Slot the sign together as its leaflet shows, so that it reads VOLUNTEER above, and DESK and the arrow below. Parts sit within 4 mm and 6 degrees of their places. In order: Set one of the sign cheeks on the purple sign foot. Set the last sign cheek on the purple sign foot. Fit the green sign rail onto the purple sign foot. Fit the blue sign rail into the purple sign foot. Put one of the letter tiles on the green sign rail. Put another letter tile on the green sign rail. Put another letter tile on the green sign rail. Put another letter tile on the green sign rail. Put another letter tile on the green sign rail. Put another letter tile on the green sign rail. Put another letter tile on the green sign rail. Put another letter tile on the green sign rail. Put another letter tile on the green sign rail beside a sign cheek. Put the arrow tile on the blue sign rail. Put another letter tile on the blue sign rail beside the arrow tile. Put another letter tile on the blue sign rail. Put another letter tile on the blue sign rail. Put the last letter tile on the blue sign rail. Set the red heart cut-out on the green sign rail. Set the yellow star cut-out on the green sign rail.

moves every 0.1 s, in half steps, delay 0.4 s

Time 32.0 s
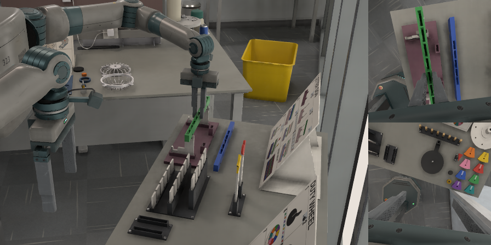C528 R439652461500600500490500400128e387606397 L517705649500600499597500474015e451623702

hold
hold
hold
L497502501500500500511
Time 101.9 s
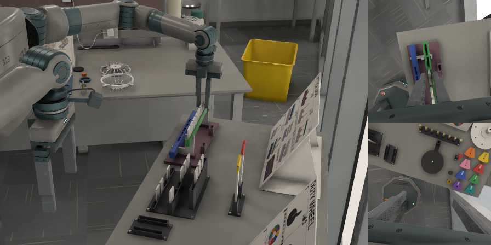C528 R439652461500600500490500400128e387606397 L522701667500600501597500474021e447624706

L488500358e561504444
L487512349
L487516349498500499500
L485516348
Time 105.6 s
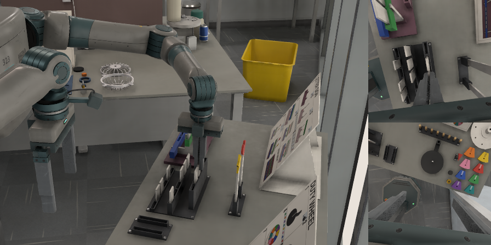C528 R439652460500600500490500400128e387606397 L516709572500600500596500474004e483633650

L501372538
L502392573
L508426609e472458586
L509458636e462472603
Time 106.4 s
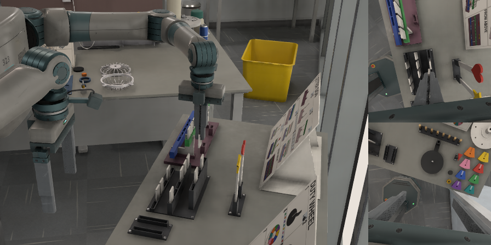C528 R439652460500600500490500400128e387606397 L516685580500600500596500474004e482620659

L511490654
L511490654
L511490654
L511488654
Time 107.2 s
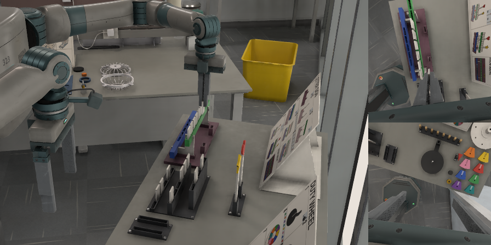C528 R439652460500600500490500400128e387606397 L521680628500600499597500474004e463617691

L510508647
L509532625
L505566590
L503584552
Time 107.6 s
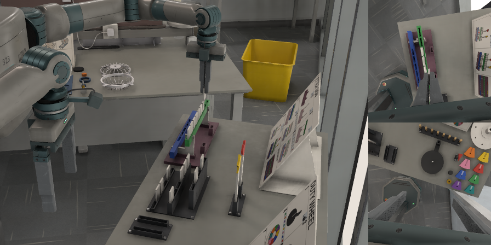C528 R439652461500600500490500400128e387606397 L523679652500600499597500474004e453616701

L500584524
L499562508
L497536501
hold
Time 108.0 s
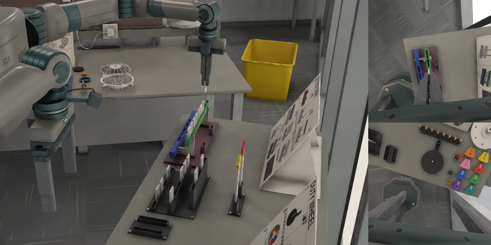C528 R439652461500600500490500400128e387606397 L524683673500600499597500474004e446617707

hold
hold
hold
hold
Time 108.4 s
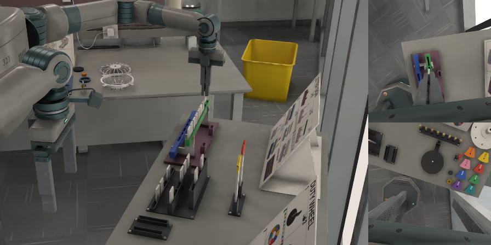C528 R439652461500600500490500400128e387606397 L525694676500600500597500474004e445622707

hold
L497498497
hold
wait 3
L498506499
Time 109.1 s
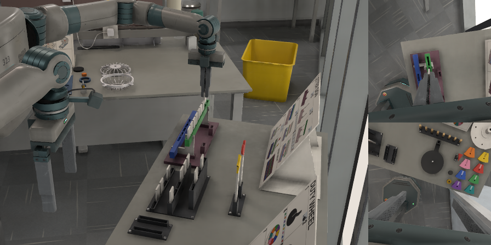C528 R439652461500600500490500400128e387606397 L524695676500600500597500475004e445622707

L500516500503500499500
L500520500
L500520500
L497520501
L497520501
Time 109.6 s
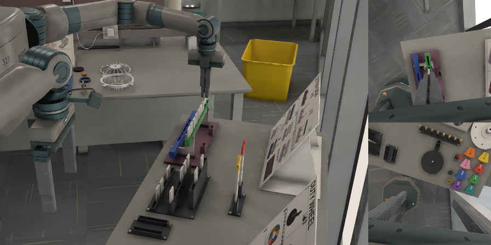C528 R439652461500600500490500400128e387606397 L524695675500600500597500474004e445622707

L497518501
L497516501
hold
hold
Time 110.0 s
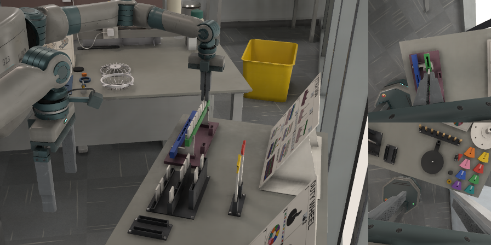C528 R439652461500600500490500400128e387606397 L525699675500600501597500474004e446623707

hold
hold
hold
L498500499500500500517
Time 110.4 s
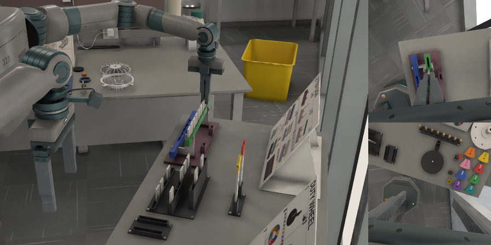C528 R439652461500600500490500400128e387606397 L524702675500600501597500474004e446625707

hold
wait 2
L497488501
L497470501e505484498
L498440499
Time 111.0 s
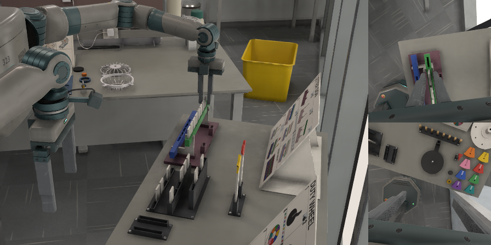C528 R439652461500600500490500400128e387606397 L525702675500600501597500475021e446625707

L498404495
L493394473
L483408435
L476444399
L470482372499502502500e537492471
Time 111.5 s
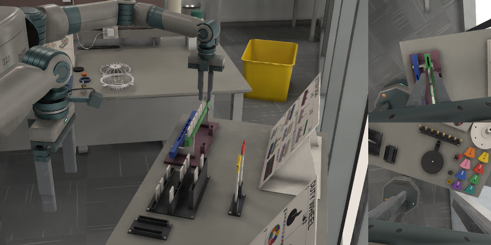C528 R439652461500600500490500400128e387606397 L525697675500600501597500475021e445623707

L467508360
L466522353
L466524353
L463528354
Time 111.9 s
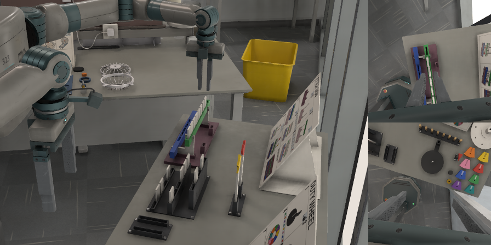C528 R439652461500600500490500400128e387606397 L522684665501600501597499474021e447618707

L465528355
L463528354
L464528352e563518423
L466526353
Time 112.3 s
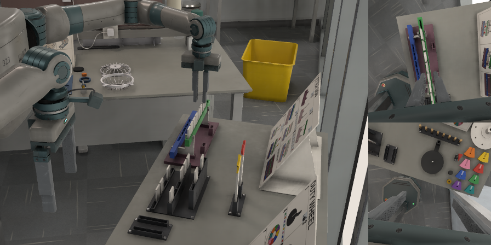C528 R439652461500600500490500400128e387606397 L518687642500600501597500474021e454619701

L466526353
L465528355
L465534359
L469548370
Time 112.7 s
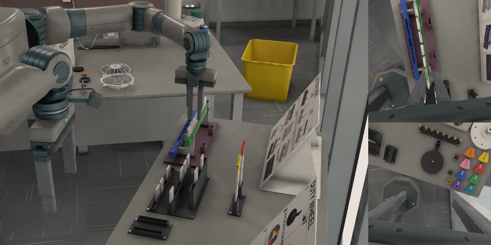C528 R439652460500600500490500400128e387606397 L513692619500600501597500474021e463623690

L475568394e536544415
L481590430e519550443
L488596464
L493588486
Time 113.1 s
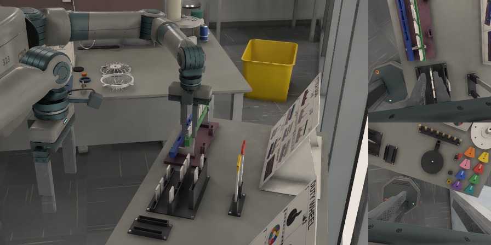C528 R439652460500600500490500400128e387606397 L508697596500600501597500474021e473626676

L497564497
L497536501498500499500
hold
L497504501
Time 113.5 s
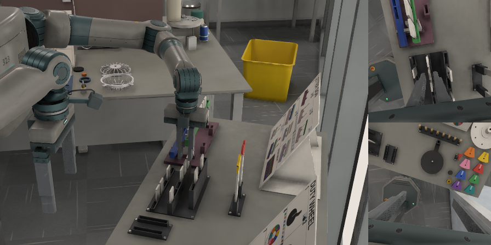C528 R439652460500600500490500400128e387606397 L505710585500600501597501474021e478633664

hold
hold
hold
hold
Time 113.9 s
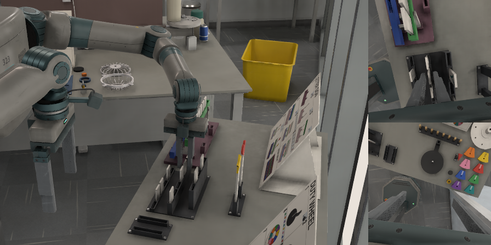C528 R439652460500600500490500400128e387606397 L505716584500600501597500474021e477638664

L498498504
hold
L500498504
hold
L498498504
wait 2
L499498502500500500479
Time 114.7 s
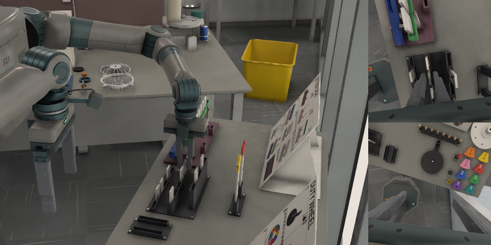C528 R439652460500600500490500400128e387606397 L505717584500600500597500474021e477638664

hold
hold
hold
L497496501
L497484501
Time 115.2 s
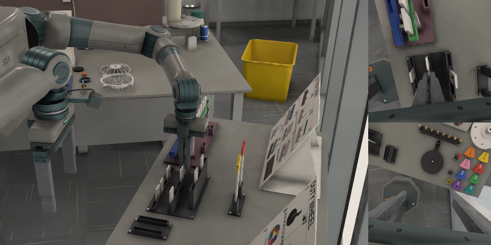C528 R439652460500600500490500400128e387606397 L505717585500600500597500474004e477638664

L497466501
L498432504
L498400504
L500376511
L502368521e503428517
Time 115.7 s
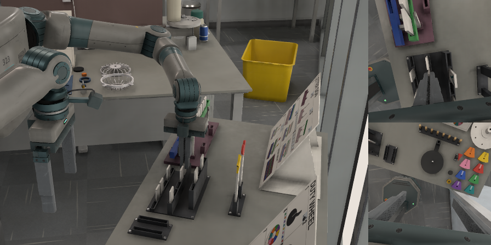C528 R439652460500600500490500400128e387606397 L505716584500600500597500474004e477638664

L509384552e489430543
L518410587
L524442616
L527464633
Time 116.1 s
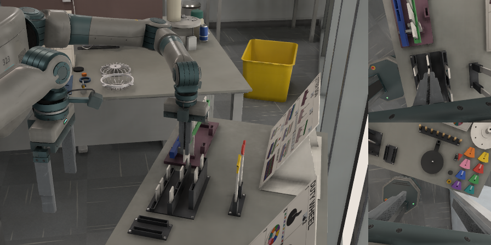C528 R439652460500600500490500400128e387606397 L505701585500600500597500474004e478631665

L529476640
L530480643
L530480643
L530482643e439484576
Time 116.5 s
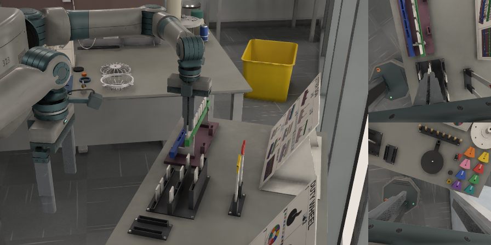C528 R439652460500600500490500400128e387606397 L508687598500600500597500474004e474622674

L528482642
L530482643
L528484642
L530482643
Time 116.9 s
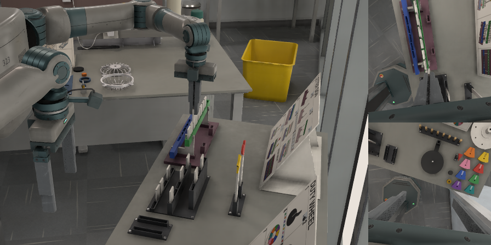C528 R439652460500600500490500400128e387606397 L513684620500600500597500474004e465620688

L530482643
L530482643
L530482643e464490530
L529486640e469488525
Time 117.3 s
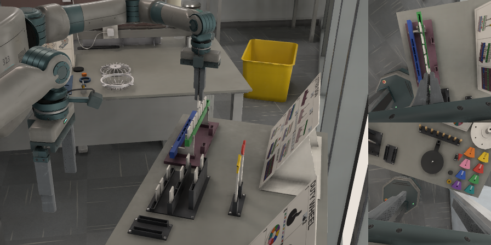C528 R439652460500600500490500400128e387606397 L518681642499600500597500474004e456618699

L526502632e477496518
L523526618e483506512
L516558586e490516507
L509582552e495528502
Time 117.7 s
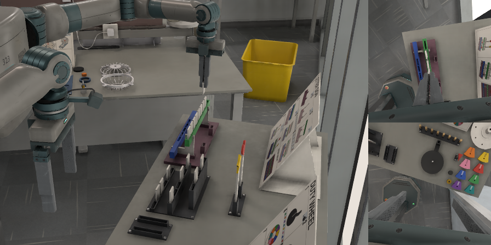C528 R439652461500600500490500400128e387606397 L523679665499600500596500474004e449617705

L503586523
L501572507
L500544500
hold
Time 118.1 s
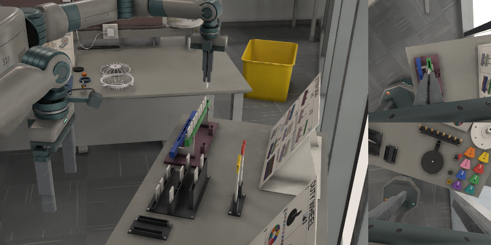C528 R439652461500600500490500400128e387606397 L526683683499600500597501474004e445617708

hold
hold
hold
hold
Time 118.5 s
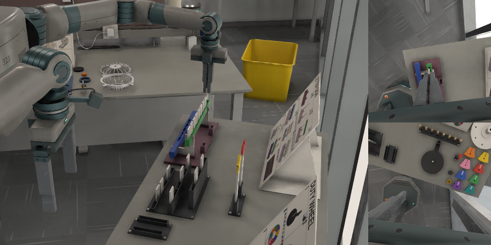C528 R439652461500600500490500400128e387606397 L527695684500600500597501474004e445621708

hold
L497498497
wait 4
L498506499
L498516499501498498500
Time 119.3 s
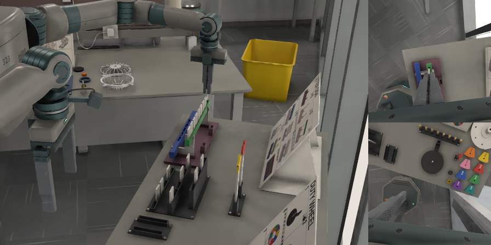C528 R439652461500600500490500400128e387606397 L527695684500600500597500474004e445622708

L498520499
L498520499
L497518501
L497518501
L498518499
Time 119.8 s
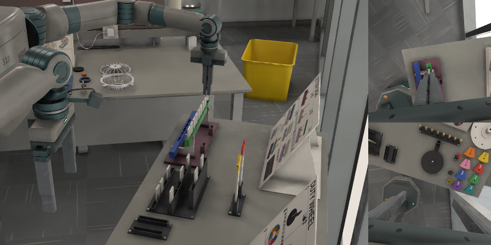C528 R439652461500600500490500400128e387606397 L527697684500600500597500474004e445622707

L498516499
hold
hold
hold
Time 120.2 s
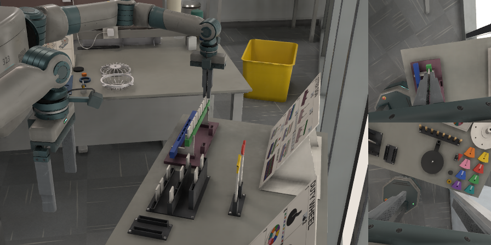C528 R439652461500600500490500400128e387606397 L527700684500600501597500475004e445623707

L497500501500500500517
hold
hold
hold
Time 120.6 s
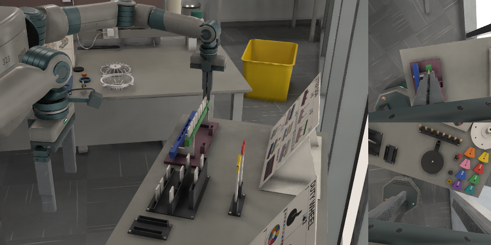C528 R439652461500600500490500400128e387606397 L527702684501600501597500475004e445624707

L498494499
L498480499
L498460499
L498426495
L494402484
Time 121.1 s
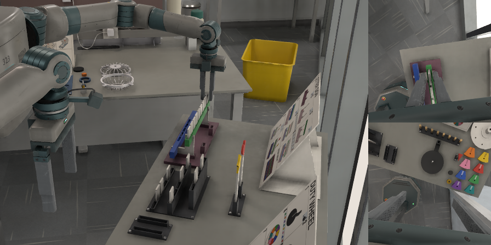C528 R439652461500600500490500400128e387606397 L527702684500600501597500475021e445624707

L487406452e508462497
L477432415
L470468383
L466494366
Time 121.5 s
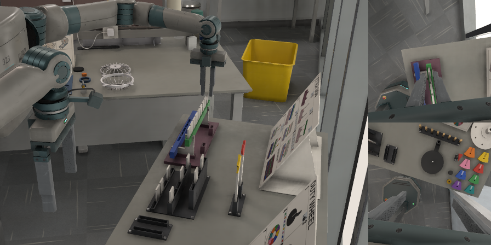C528 R439652461500600500490500400128e387606397 L527695684500600501597500475021e445623708

L466510362
L464516361
L463520360e544512461
L463520360e549510454
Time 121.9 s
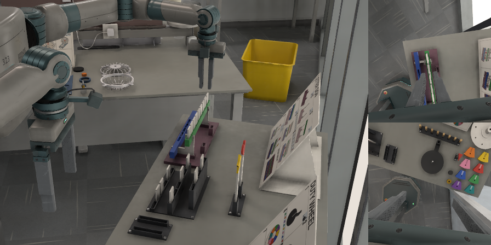C528 R439652461500600500490500400128e387606397 L524685671501600501597499475021e446618707

L463520360
L465520359
L465520359
L465518359
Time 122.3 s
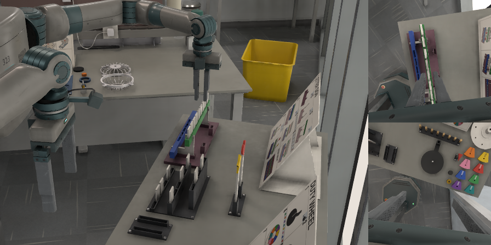C528 R439652461500600500490500400128e387606397 L519688649501600501597500475021e451620703

L463518360e562514423
L463518360
L464520361
L464520361
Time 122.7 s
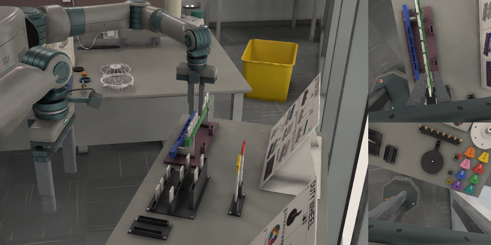C528 R439652460500600500490500400128e387606397 L514691626501600501597500475021e460622694

L464520361
L464518361497502501500
L463520360
L464520361e545522382
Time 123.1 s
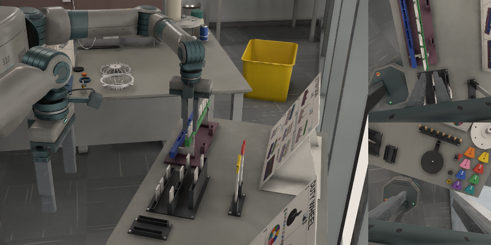C528 R439652460500600500490500400128e387606397 L508695604500600501597500475021e469625682

L464520361e541518376
L464520361e536516373
L464522363
L466530368
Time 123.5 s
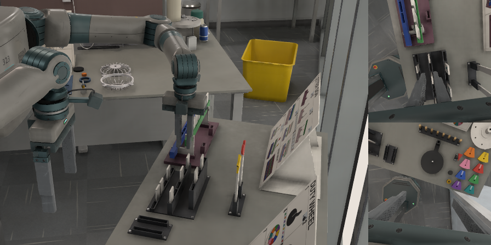C528 R439652460500600500490500400128e387606397 L503698582500600501597500474021e478628665

L472550393
L479572425
L486580458
L493570481
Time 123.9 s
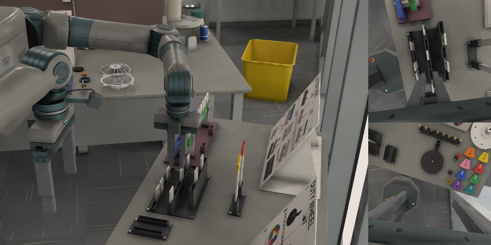C528 R439652460500600500490500400128e387606397 L498702559500600501597500474021e484631646

L495546496
hold
L497508501
hold
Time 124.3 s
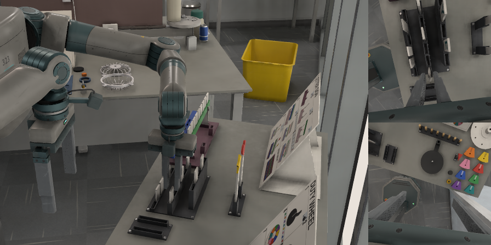C528 R439652460500600500490500400128e387606397 L495712547500600501597501474021e485638632

hold
hold
hold
hold
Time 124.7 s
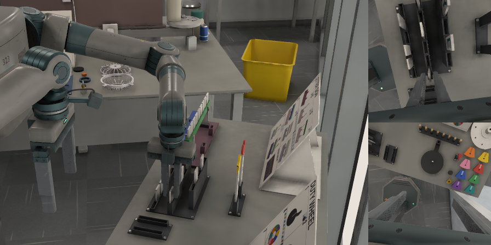C528 R439652460500600500490500400128e387606397 L495717547500600500597500474021e484642631

L498498504
hold
L500498504
hold
hold
L498498504500500500479
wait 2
L497498501
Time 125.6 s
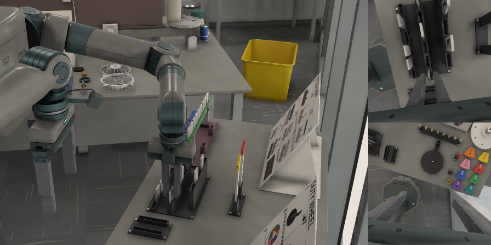C528 R439652460500600500490500400128e387606397 L495717547500600500597500474021e484642631

L497488501
L497474501
L498446504
L499414506
L499398526e511438525
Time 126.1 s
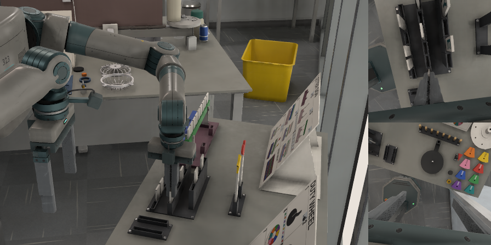C528 R439652460500600500490500400128e387606397 L495717547500600500597500474004e484642631

L501406560
L505434596
L506466623
L508490638
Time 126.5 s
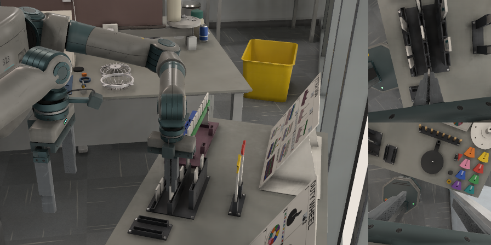C528 R439652460500600500490500400128e387606397 L495710547500600500597500474004e485638632

L505502643
L505506643
L505508643e450494624
L507508644e444492624
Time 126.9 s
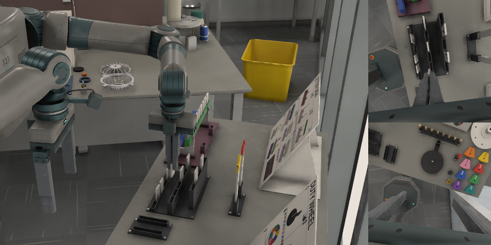C528 R439652460500600500490500400128e387606397 L496698559500600500597500474004e485630643

L506508646e438488621
L506508646
L506508646
L507508644500498500500
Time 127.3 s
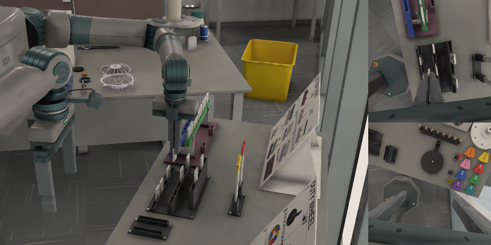C528 R439652460500600500490500400128e387606397 L497699581500600500597500474004e478630664

L507510644
L506512641
L507518639
L505526614
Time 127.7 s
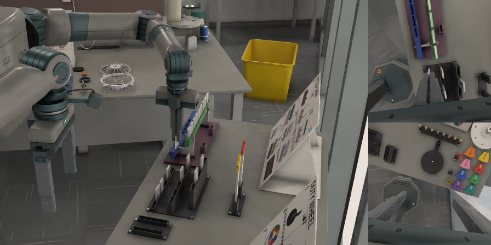C528 R439652460500600500490500400128e387606397 L498701604500600500597500474004e468629683

L503540576e459504536
L500540539
L501528513
R498500499
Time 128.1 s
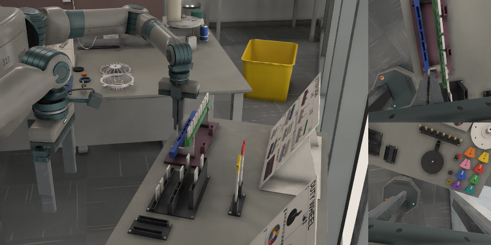C528 R439652460500600500490500400128e387606397 L500703626500600500597500475004e455628698

hold
L497500501
hold
hold
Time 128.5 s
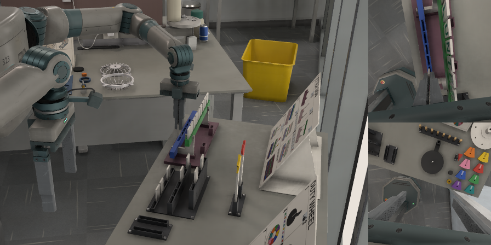C528 R439652461500600500490500400128e387606397 L500709636500600500597500475004e450629703

hold
L498498499
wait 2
L498508499
L498516499
L498522499
L497520501
